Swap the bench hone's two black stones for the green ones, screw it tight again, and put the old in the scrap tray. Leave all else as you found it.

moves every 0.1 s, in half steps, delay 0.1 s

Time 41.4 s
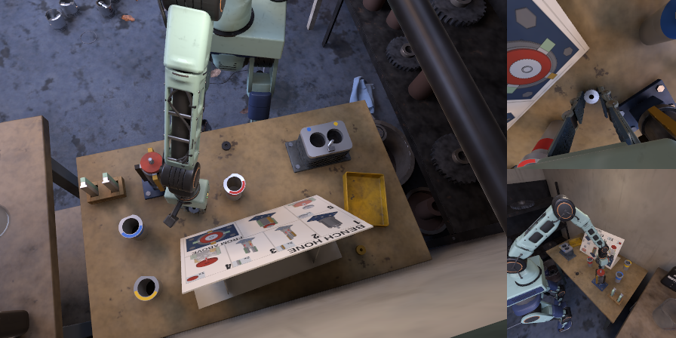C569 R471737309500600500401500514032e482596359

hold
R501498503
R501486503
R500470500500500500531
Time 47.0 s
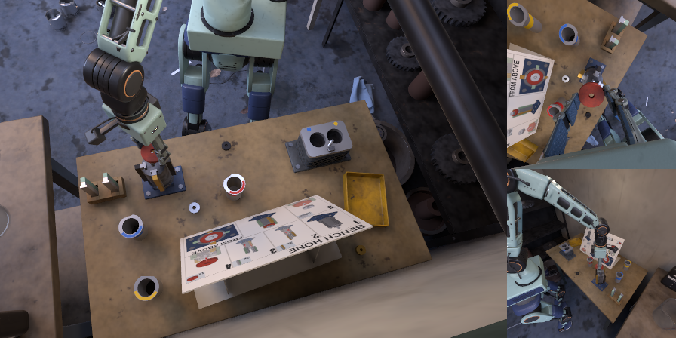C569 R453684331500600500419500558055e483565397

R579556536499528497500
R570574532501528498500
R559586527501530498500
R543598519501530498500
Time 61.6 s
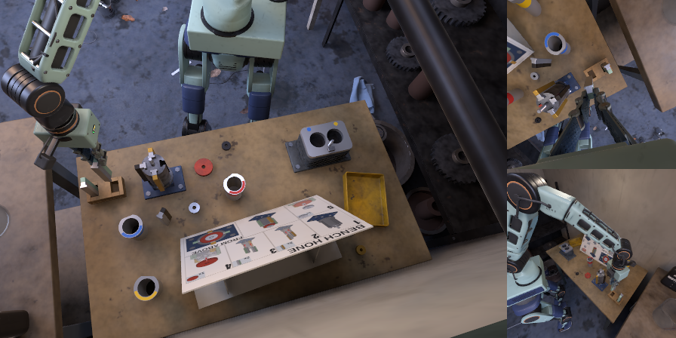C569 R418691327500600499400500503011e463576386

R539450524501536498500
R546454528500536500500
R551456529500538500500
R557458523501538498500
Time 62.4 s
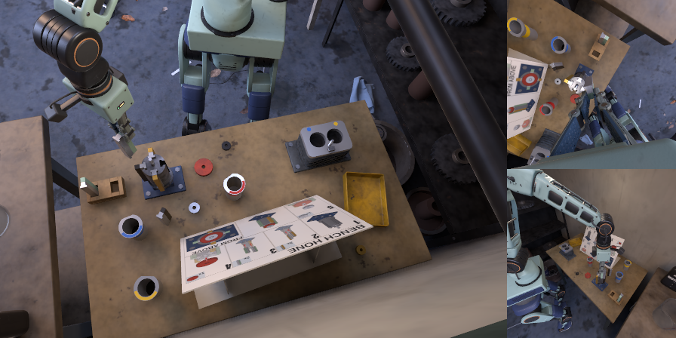C569 R439672336500600500417500556011e479563402

R558462488500536500500
R555470486498538499500
R549482487498538499500
R541498489499538497500
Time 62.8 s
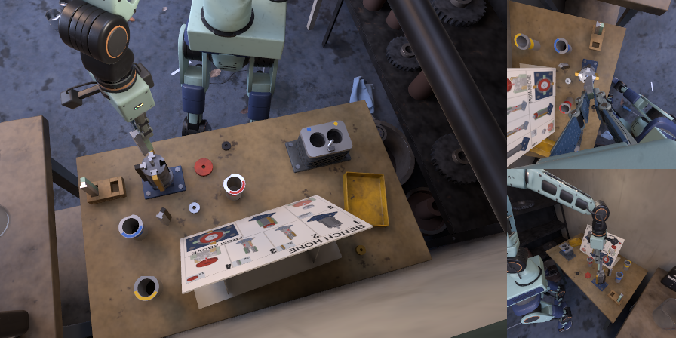C569 R451665333499600500436500577011e484561407

R533512490501538498500
R523528491500538500500
R516540494498536499500
R509540497498528499500
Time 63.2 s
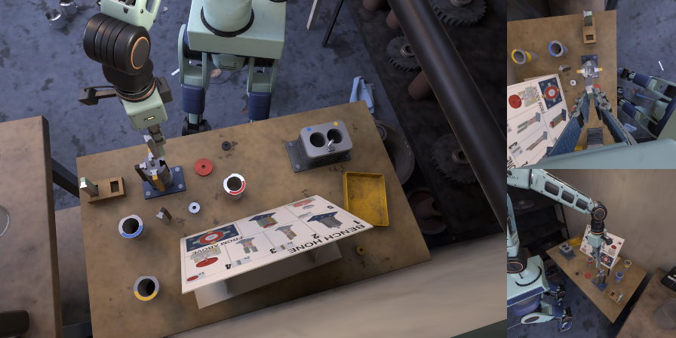C569 R457669331500600500460499592011e486561406

R506536499500522500500
R502530501500512500500
R500526500
R499518502
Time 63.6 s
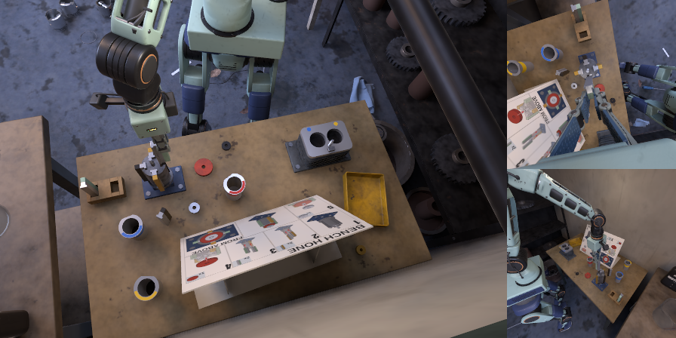C569 R458677331500600500473500596011e486563402

R500508500
hold
R500500500
hold
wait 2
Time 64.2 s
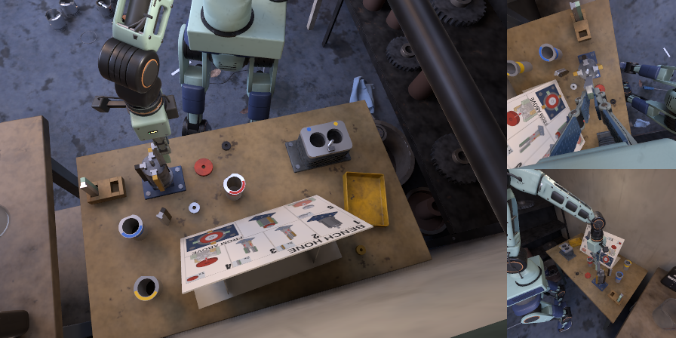C569 R458679331500600500473500596011e486563401

R498500499500502500500
R497502501
R497506501
R500508500
R500508500
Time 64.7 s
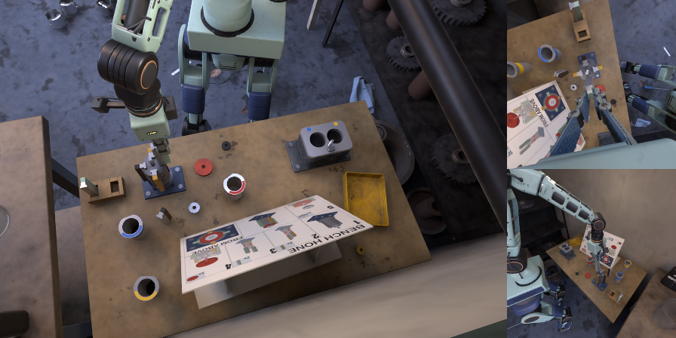C569 R457680331500600500474500596011e486563400

R500508500
hold
R500502500
hold
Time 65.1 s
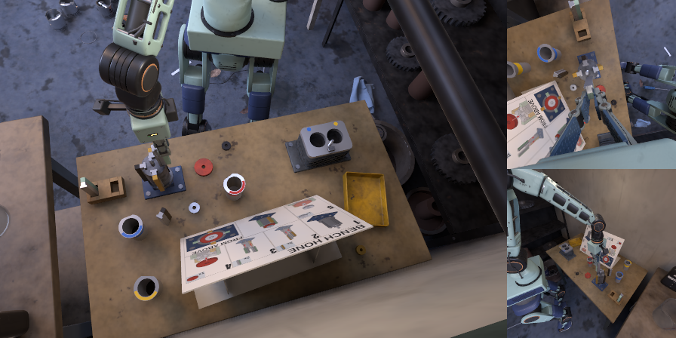C569 R458681331500600500474500596011e486564399

hold
hold
R500510500
R500522500
R500542500
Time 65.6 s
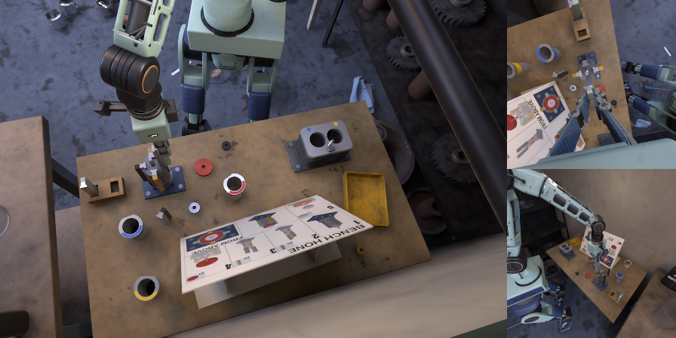C569 R458683331500600500474500596011e486564399

R500558500
R500568500
R500564500
R500546500
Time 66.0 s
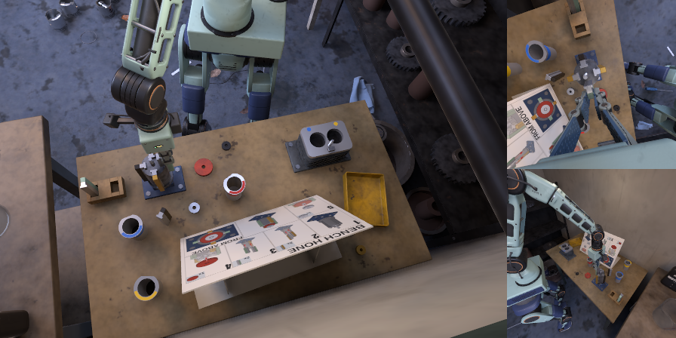C569 R458696331500600500474500596011e485567392

R500532500
R500520500
R500514500
R500508500
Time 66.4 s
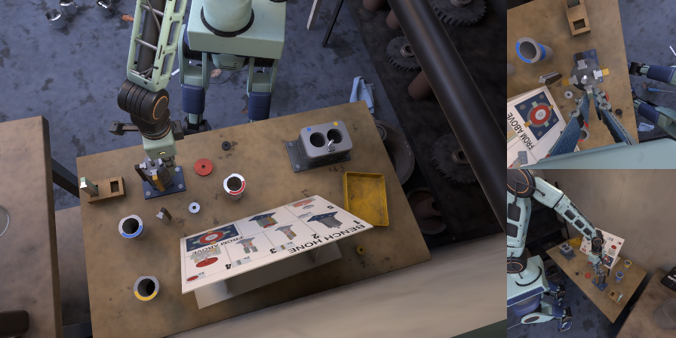C569 R458703331500600500474500596011e484570387

hold
hold
R499504502500500500517
hold
R497502501
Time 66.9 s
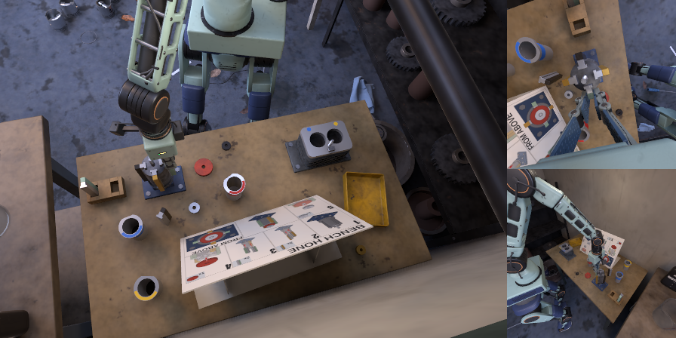C569 R458703331500600500474500596011e484570387

R500496500
R500486500
R500474500500500500503
R498452499
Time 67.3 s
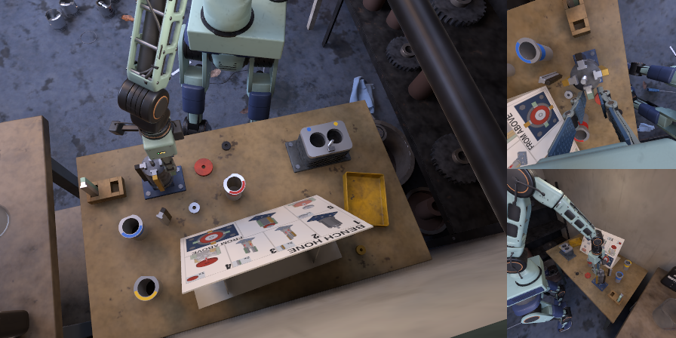C569 R457702331500600500474500596028e484570387

R494436498
R477438495
R457454488
R431478481
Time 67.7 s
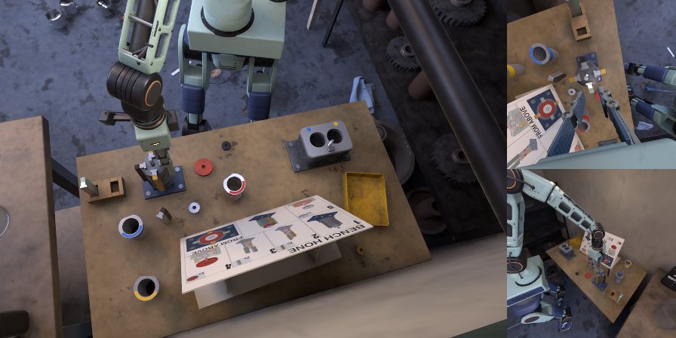C569 R456690331500600500474500596032e484566394

R419498478
R429516480
R448524485
R474526492
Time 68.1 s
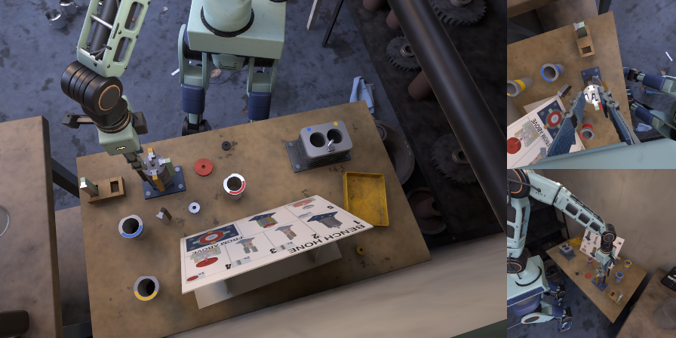C569 R440689326500600500474500597031e478570388

R491522496
R500516500
R500510500
hold
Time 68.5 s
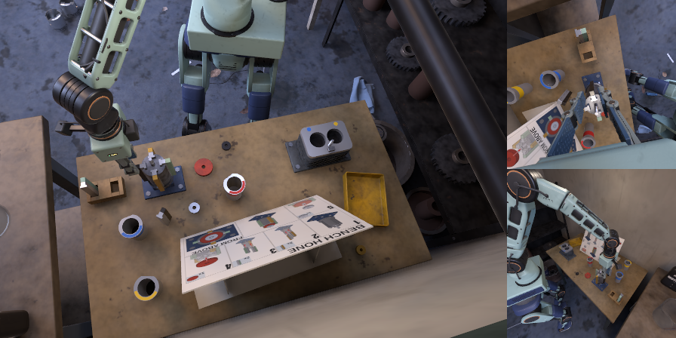C569 R437693325500600500474500597031e476572385

hold
hold
R502508501
R500520500
R500532500
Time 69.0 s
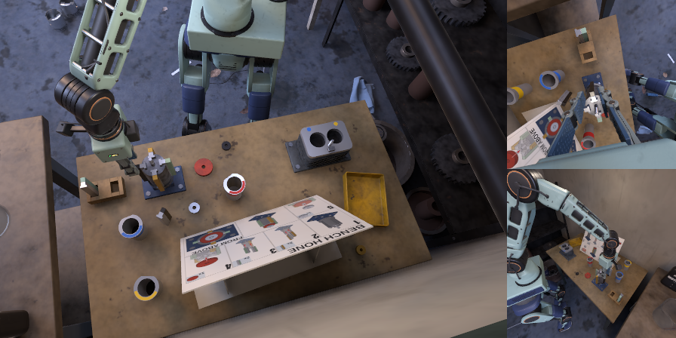C569 R437694325500600500474500597032e476573384

R500538500
R500534500
R500524500
hold
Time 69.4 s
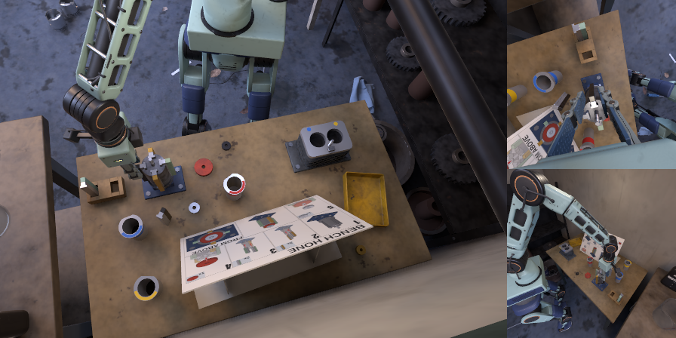C569 R437701325500600500474500596031e475575381

R500502500
hold
R500500500500500500468
R500500500
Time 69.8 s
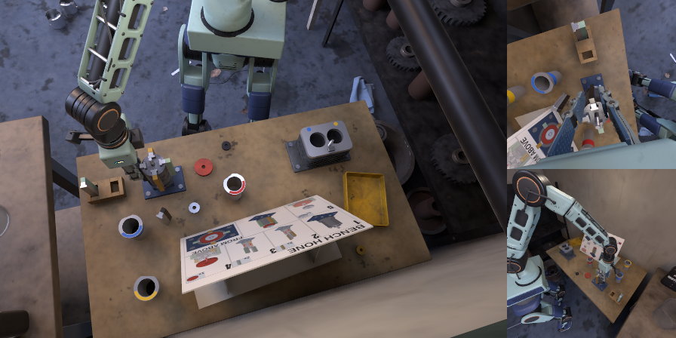C569 R437703325500600500474500596032e475576380

hold
hold
hold
hold
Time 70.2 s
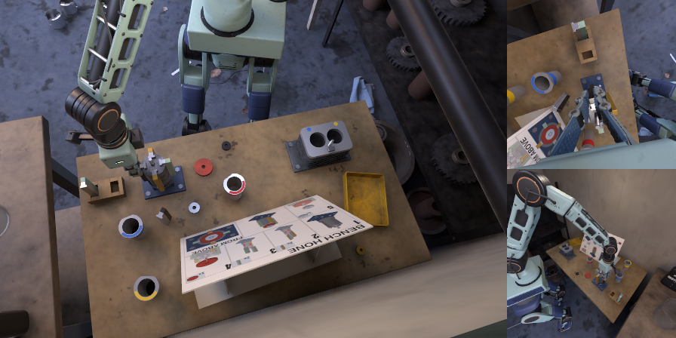C569 R437703325500600500474500596011e475576380

hold
hold
R500486500
R500466500
R500438500
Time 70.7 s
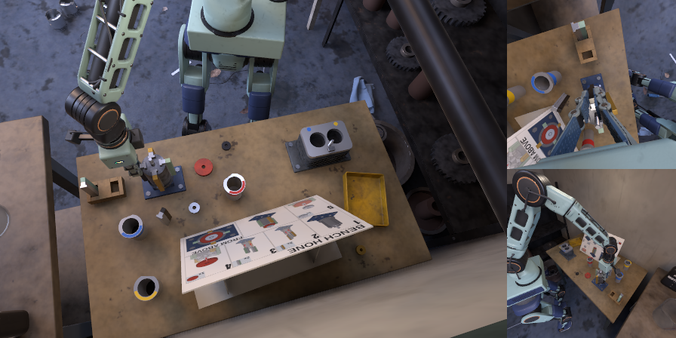C569 R437702325500600500474500596011e475575381

R500418500
R500408500
R500410500500498500500
R499428502500496500500
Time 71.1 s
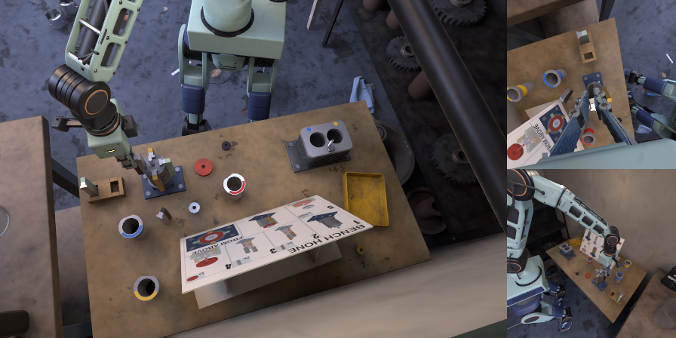C569 R437686325500600500474500596011e478570388

R499452502500494500500
R493468503500484500500
R487480508500474500500
R477502516500468500500
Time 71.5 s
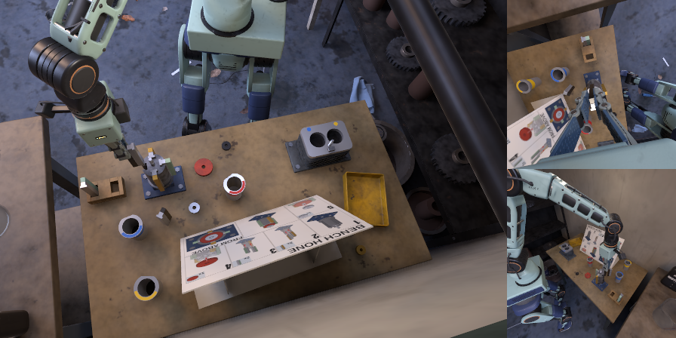C569 R436675326500600500467500595011e479567393

R470522521500464500500
R463544523502462501500
R460556524502462501500
R460568524500462500500
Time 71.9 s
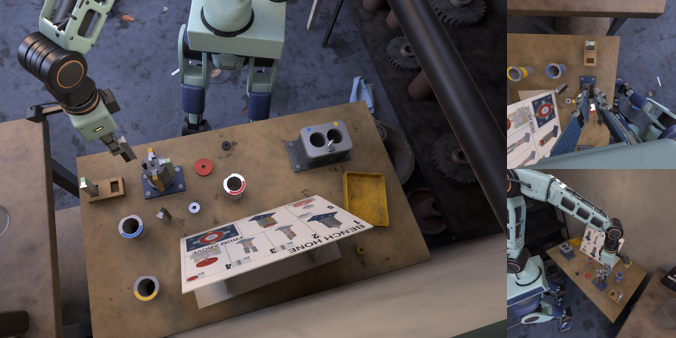C569 R430679330500600500444500583011e475568393

R463572523500462500500
R467574521500464500500
R475574517500464500500
R481574511500464500500
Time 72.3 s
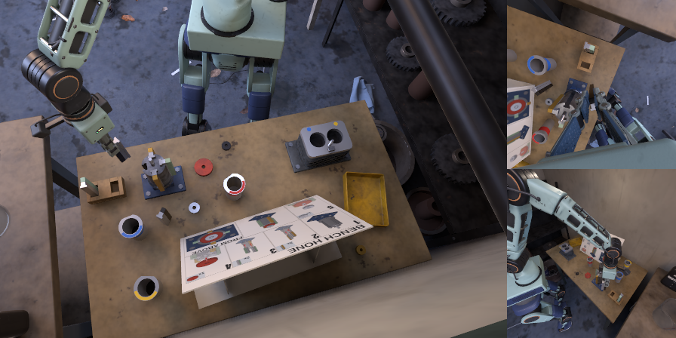C569 R422694335500600500423500564011e467572389

R487572508500466500500
R494560506499472502500
R496544502499480502500
R500536500
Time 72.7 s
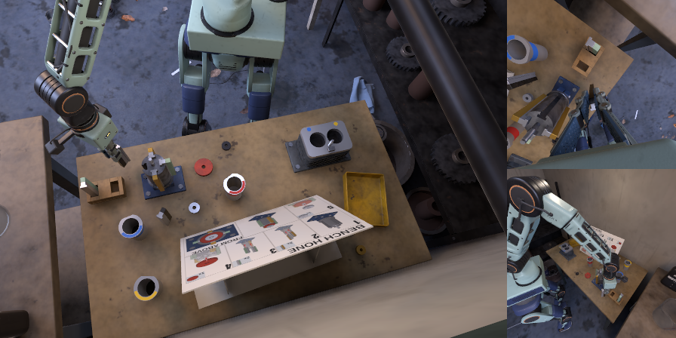C569 R419710337500600500410500543011e460578384

R500534500
R500526500500500500500
R500518500
R500508500
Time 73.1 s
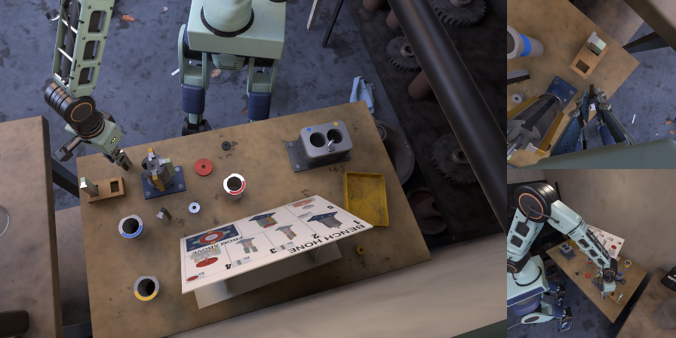C569 R419717337500600500408500539011e457581381

hold
hold
R502504501500500500517
R502502501
hold
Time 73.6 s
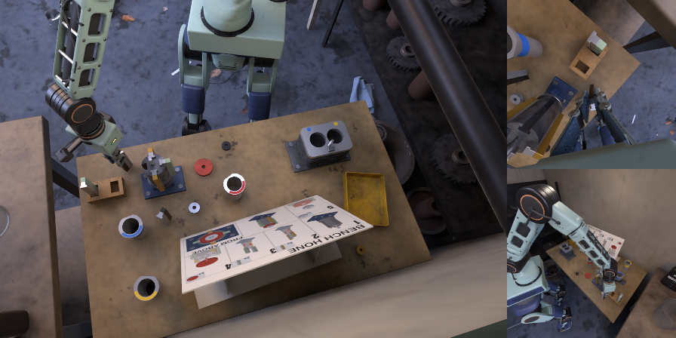C569 R419718337500600500408500539012e457582381

R500494500
R500482500
R500468500500500500503
R500460500500498500500
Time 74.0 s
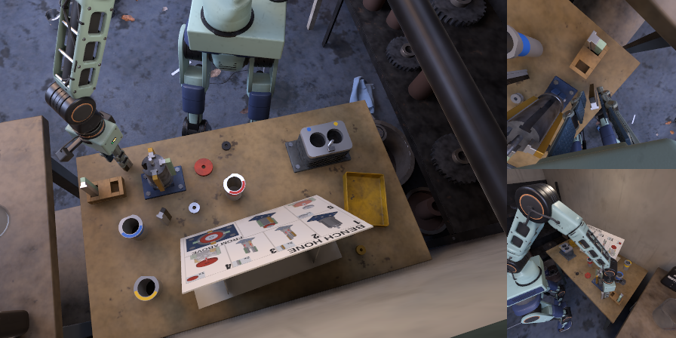C569 R419717337500600500408500539029e457581381

R500458500500494500500
R495458497500486500500
R488460492502476501500
R479466484502468501500
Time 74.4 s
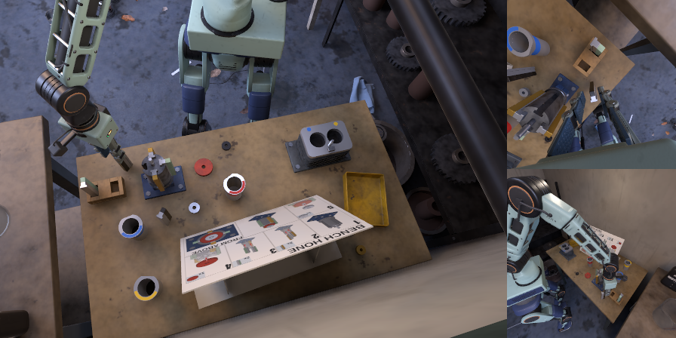C569 R419708337500600499406500534032e460577386

R471472476500462500500
R459482468500462500500
R453494462501462498500
R451502458500462500500
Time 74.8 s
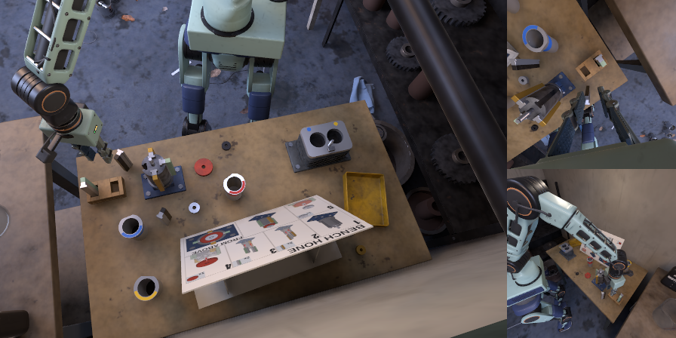C569 R413702332500600500400500508032e456578386

R453508459499464502500
R463512469499468502500
R472516477500474500500
R486520488500484500500
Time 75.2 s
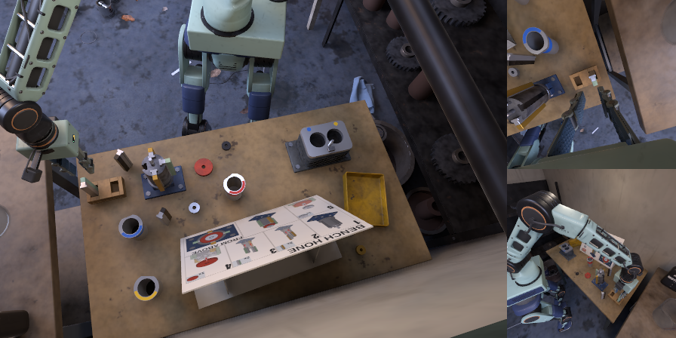C569 R403703323500600500402500481032e449586382

R495522497499494502500
R500516500499498502500
R500510500
hold
